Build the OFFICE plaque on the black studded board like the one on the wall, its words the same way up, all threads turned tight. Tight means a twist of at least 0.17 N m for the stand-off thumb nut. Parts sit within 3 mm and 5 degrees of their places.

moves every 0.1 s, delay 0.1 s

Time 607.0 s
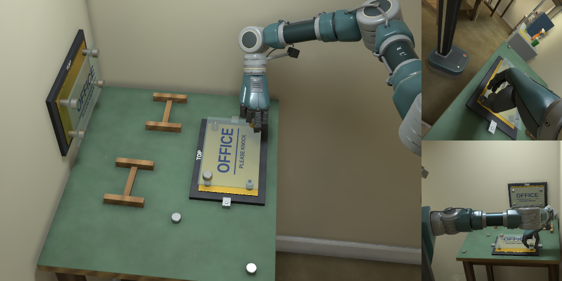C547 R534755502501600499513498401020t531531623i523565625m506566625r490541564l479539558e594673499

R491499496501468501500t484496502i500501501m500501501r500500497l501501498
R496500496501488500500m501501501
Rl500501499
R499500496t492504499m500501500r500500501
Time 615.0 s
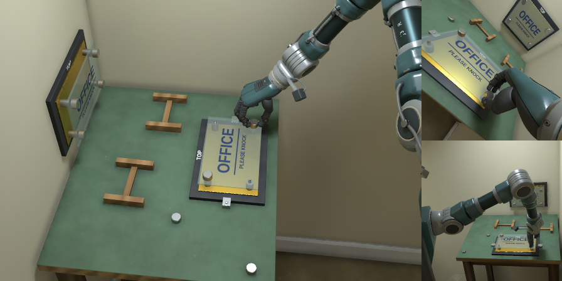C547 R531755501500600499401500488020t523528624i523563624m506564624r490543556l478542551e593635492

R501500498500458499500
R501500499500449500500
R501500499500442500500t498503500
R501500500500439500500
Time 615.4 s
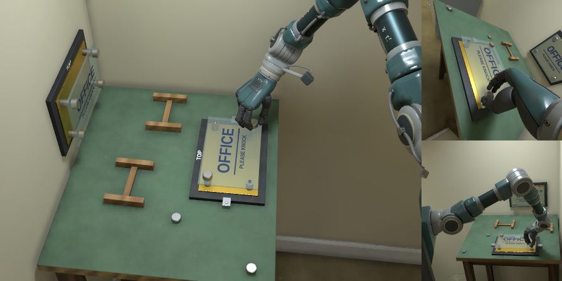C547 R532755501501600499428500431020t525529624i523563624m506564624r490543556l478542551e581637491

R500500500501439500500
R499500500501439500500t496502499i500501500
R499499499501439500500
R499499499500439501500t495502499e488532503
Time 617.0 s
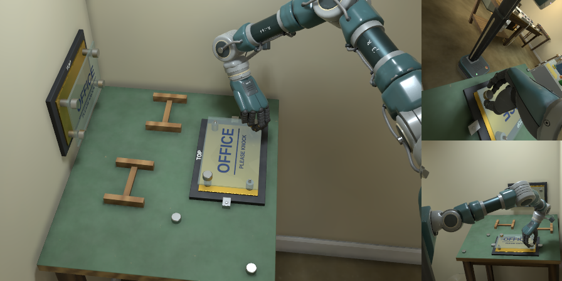C547 R532755502501600499553499415024t515526625i524569625m506560626r490541566l479539560e571656493

R502500499500546501500t502515496i499494499m499493496r500500497l501500497
R502499498500558500500t503517495i499492498m499491496
R502499498500560500500r500500497l501501497
R501499497500561500500t504516496m500491497r500500497l501501497e510472495
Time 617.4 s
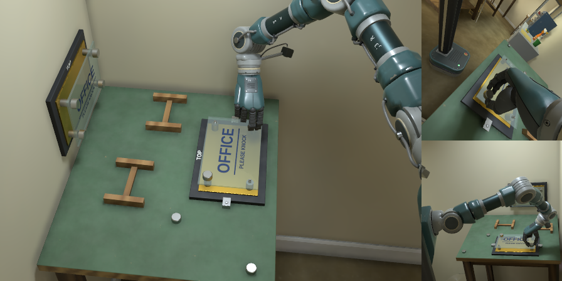C547 R531755502501600499493500400017t513529624i523563624m506559625r490541563l479539557e575650493

R501498497500561500500
R501498497499561500500r500500497l500500498
R502498497499559501500t504517495r500500497l500500498
R502499497500547501500l500500498
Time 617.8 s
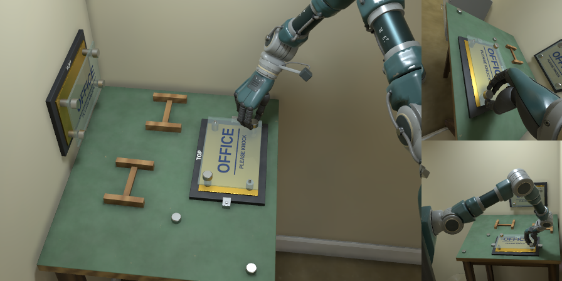C547 R531755502501600499421501439017t514529624i523563624m506558626r490541560l479540554e580638491

R502499497500534500500r499501497l500501498
R501499497500526500500
R501499497500525500500
R501498497500523501500e529509507
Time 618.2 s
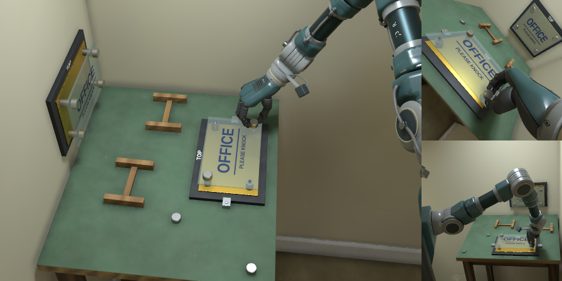C547 R531755502501600499402501482017t514529624i523563624m506559626r490541557l479541552e590635492

R501498497500518501500i499496499r500502499l500501499
R501499496500513500500
R501499497500510500500
R502499496499509500500
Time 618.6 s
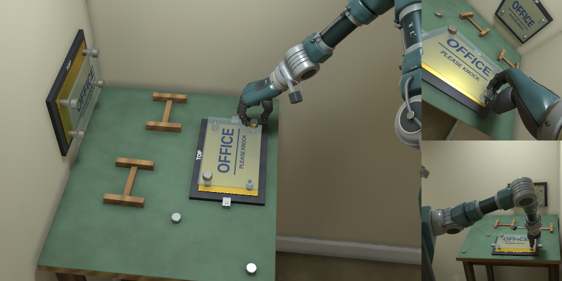C547 R531755502501600499400501506017t514530624i523564624m506559626r490543556l478542551e604640494

R502500495499508500500
R501500495500508500500
R501500495500509499500
R501500495500509499500e509514501
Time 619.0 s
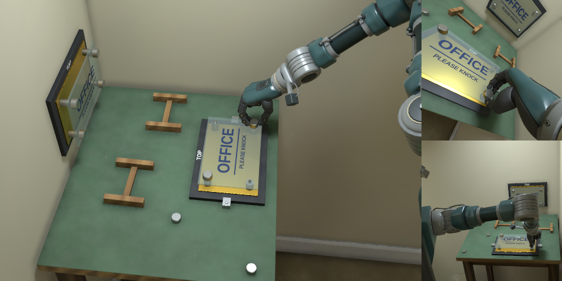C547 R531755502500600499402500518017t515531624i523565625m506560626r490543556l478542551e617651496

R501501496500509500500t503514496e503508501
R501501496500509500500e503509501
R501500496499509500500e502507501
R500500496499508500500
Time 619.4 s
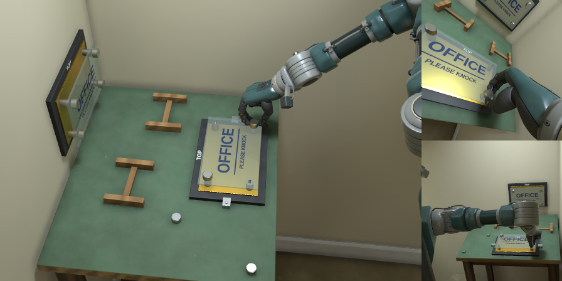C547 R531755502500600500405500530017t514531624i523565625m506560626r490543556l478542551e621656496

R500501496500508499500
R501501496500516499500
R501501496499535499500
R501501496499552500500
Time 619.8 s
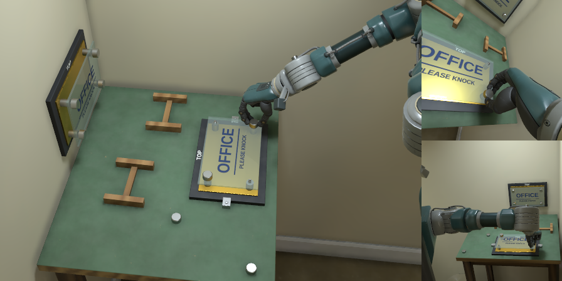C547 R531755502501600500412501548017t515531624i523565625m506560626r490543556l478542551e623660496

R500501496500559500500
R499501496500560499500
R499501497500561499500
R499501497500561499500e444510503
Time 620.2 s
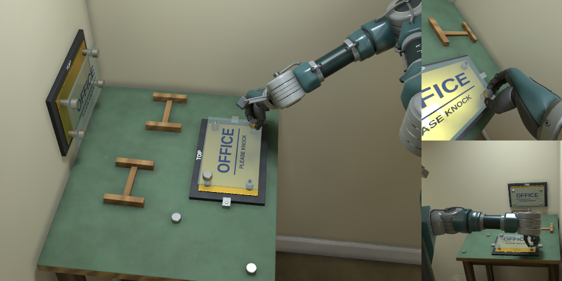C547 R531754502500600499475501597017t515531624i523565625m506559625r490543556l478542551e614670499

R499501498500561499500
R499501498500561499500
R500501498500561499500t501515496m500492497
R500501499500553499500
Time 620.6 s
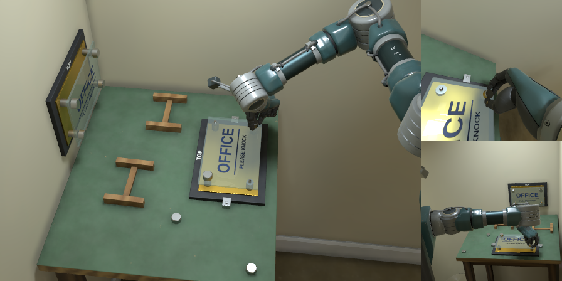C547 R531754502500600500556500583017t514530624i523564624m506559625r490543556l478542551e593672499

R500501499500531500500
hold
hold
Rt504515496
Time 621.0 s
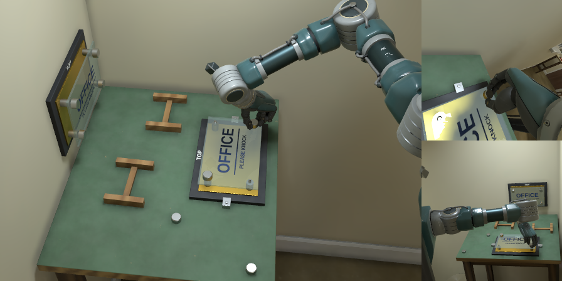C547 R531754502500600500582500557017t513530624i523564624m507559625r490543556l478542551e584672498

hold
Rt504513497
R500501500500499500500t501505499i500498500m500497499
R500500500500495500500t499500500i500501500m500501500
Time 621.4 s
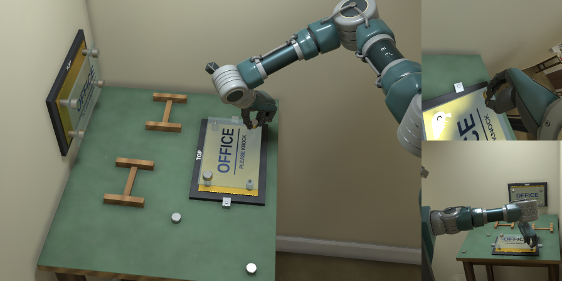C547 R531754502500600500582500557017t514530624i523564624m507559625r490543556l478542551e584672498

R500500501500477500500t500499500
R500501501500456501500t500498500i500502500m500502500
R500501500500443501500t500498500i500502500m500502500e540503505
R500501500501439501500t499498500i500503500m500503500
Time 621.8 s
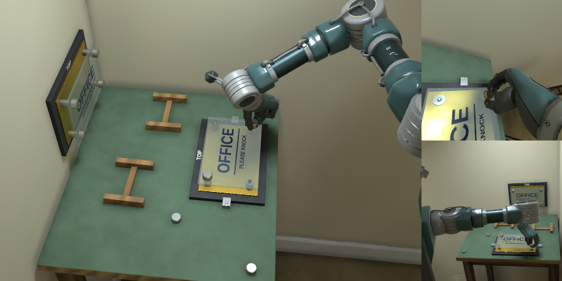C547 R531754502500600499553501585021t514528624i523566625m507561625r490543556l478542551e589672499

R500501499501438500500t499498500i500501500
R500501498501438500500i500498500m501503501e555496498
R501501498500438500500t498498500i500496500
R501501498500438501500
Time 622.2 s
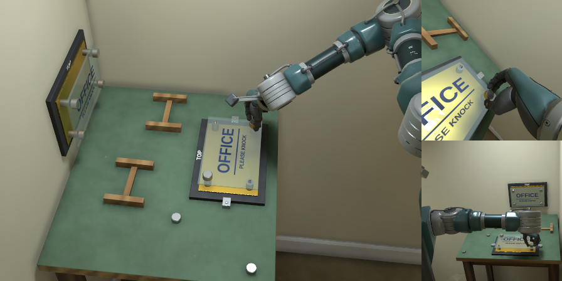C547 R531754502501600499472501596023t514526624i523566625m507563625r490543556l478542551e608671499

R501501498500441501500
R500501498500446501500
R500501498500455501500
R499500497500471501500
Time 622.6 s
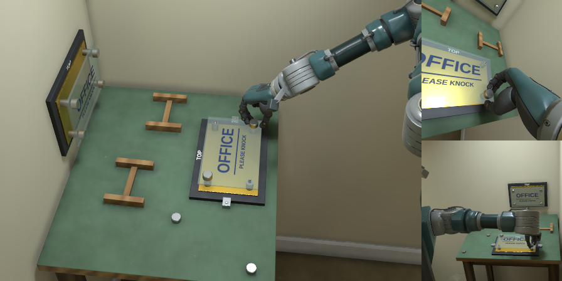C547 R531755502501600499412501548024t513525624i523566625m507563625r490543556l478542551e623663496

R499500497500484501500t500501500i499497499e492487500
R499500496500489500500t501501500
R500500497500490500500i500497499e491491500
R500501498500491500500i500497499
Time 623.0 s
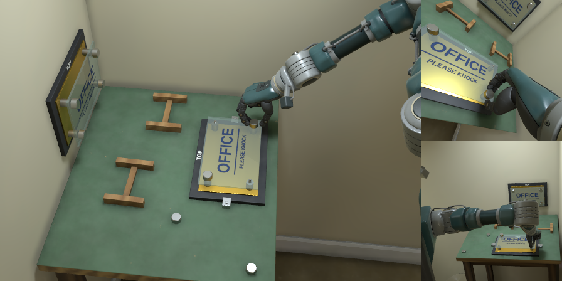C547 R531755501501600500403501526024t513526624i523565625m507564626r490543556l478542551e621656496

R501500498500492500500i500497499
R501500498500491500500
R500500499500491500500
R500500499500491500500
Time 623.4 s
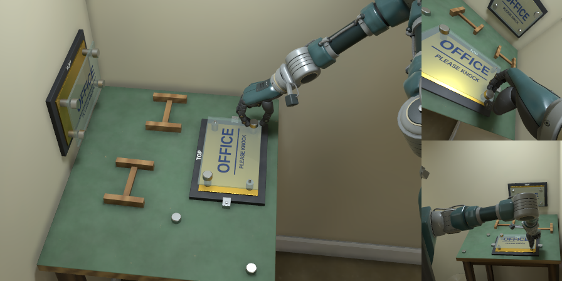C547 R531755501501600499401501514024t513526624i523565624m507564626r490543556l478542551e616650496

R499500498500492501500i500496499e458471495
R499500498500492501500m500499500
R500500497500491500500
R501501497500491500500
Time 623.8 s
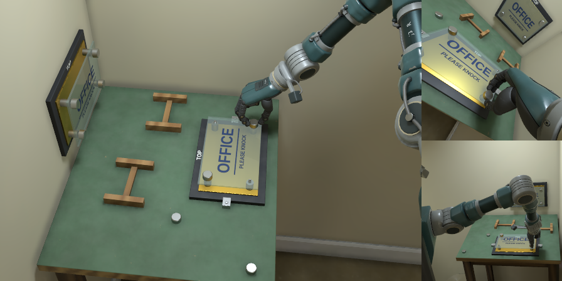C547 R531755502500600499400500502023t513526624i523562624m507564626r490543556l478542551e602639494

R501501497500487500500i499499500e477496496
R501500498500476500500
R501501498500466500500i499500500
R501501498500459500500
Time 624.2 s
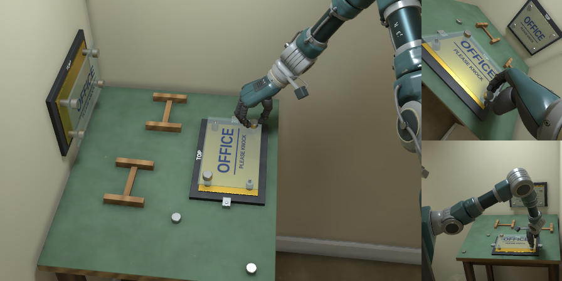C547 R531755501501600499403500477023t514525624i522562624m507564626r490543556l478542551e590635492

R501501498500451500500i500501500
R501501498500443500500t499502499i501502500
R501501499500439500500t498502499
R501501499500439500500m500500499
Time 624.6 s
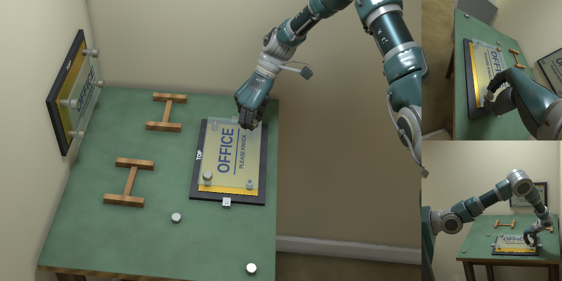C547 R532755501501600499442500419023t515525624i523563624m507563626r490543556l478542551e578639491

R500500499501439500500
R500500498501439500500t497502500
R500500498500439500500m500502501
R500500499500446500500
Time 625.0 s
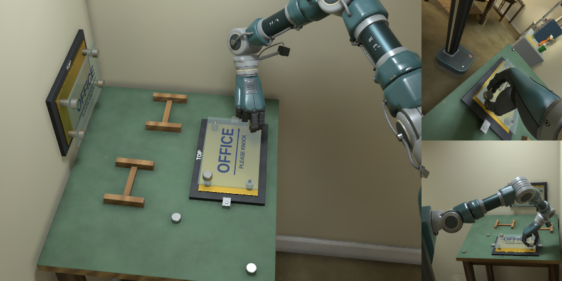C547 R532755501501600500524500403023t513525624i523564624m507563625r490543556l478542551e573650493

R500500499500468501500t499502500m500500501
R501500498499488501500
R501500498
Rm500501501
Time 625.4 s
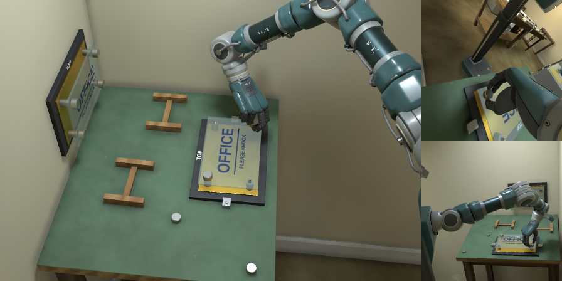C547 R532755502501600500559500419021t512527624i523565624m507562625r490543556l478542551e571656493

Rt500499500i500499501
R501500498t503504500i500504501m499496500r500497510l501497509
R502500499500502501500t503505500m499495500
R503500499500504501500t503502501m500497500
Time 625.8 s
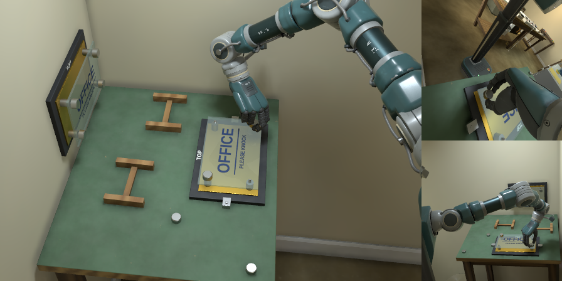C547 R532755502501600500559499419021t513528624i523566625m506561626r490541561l479539555e571657493

R503501499500505501500t503509498i500495499m500496498r500500502l500500501
R502501499500504501500t504523492i499487497m499490495r500501498l500501498
R502501499500504501500t506535484i498482494m499484491r500500497l501500497
R502500498500511500500i498485495m499483491r500500497l501501497
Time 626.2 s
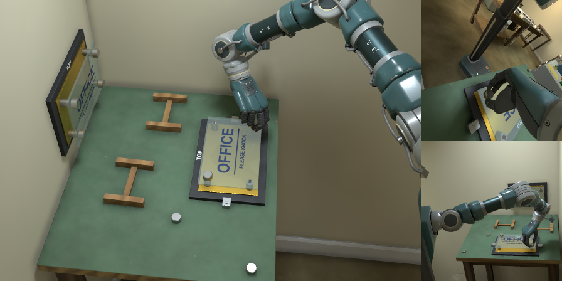C547 R532755502501600500555499416016t512531624i523564624m506560625r490541564l479539558e571656494

R503500497500530500500t507533485i498484495m499482491r500500497
R502500497500549501500r500500497l500500498
R502499497499559501500r500500497l500500498
R501499497499561501500
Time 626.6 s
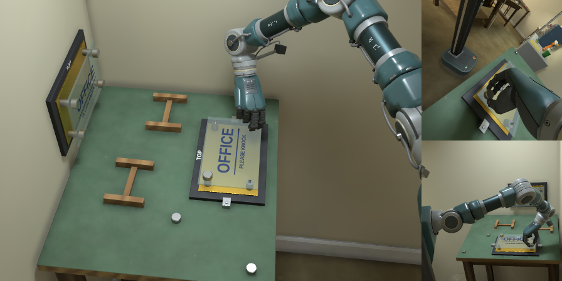C547 R532755502502600500511500401013t509532623i524562624m504558624r490540561l479540555e573652494

R500500497500561501500t511533485m501485492r500501497l500501498e511474496
R500499497500561501500
R500499497500561501500
R501499498500558501500t512533485r500501498l500501498
